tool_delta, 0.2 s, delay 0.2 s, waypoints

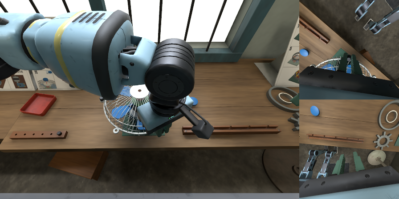R 386 265 210, 0 100 0, 94 0 33, 27. L 34 342 161, 1 100 0, -87 0 -49, 13. Base. Head 0 52. Camera 1261, 0 79 62, 100 0 0

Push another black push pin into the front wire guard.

R500500500 L500500500500500499510 B500500500
